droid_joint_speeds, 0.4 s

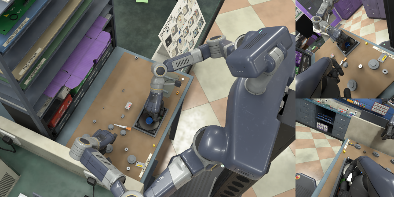R joints 47 45 -96 87 91 -66 -51, 338 -18 904, -32 12 -94, 2 99 12, 1, tips 18 34 106, 18 57 108, 7 45 64, -10 42 57, -22 41 52. L joints 56 78 -99 72 119 -76 -91, 469 247 984, 0 0 -100, 18 98 0, 21, tips 17 -21 107, 17 -72 108, 6 -44 74, -10 -41 66, -22 -39 59. Torso joints 693. Base. Camera 129 654 2359, 18 -45 -88, -91 -42 3

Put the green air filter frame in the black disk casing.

[0.01, 0.00, 0.00, 0.00, 0.00, -0.01, -0.01, 1.00, 0.000, 0.000, 0.000, 0.000, 0.000, 0.000, 0.000, 0.000, 0.000, 0.000, 0.000, 0.000, 0.000, 0.000, 0.000, 0.00, 0.00, 0.00, 0.00, 0.00, 0.00, 0.00, 0.78, 0.000, 0.000, 0.000, 0.000, 0.000, 0.000, 0.000, 0.000, 0.000, 0.000, 0.000, 0.000, 0.000, 0.000, 0.000, 0.000, 0.000, 0.000, 0.000]
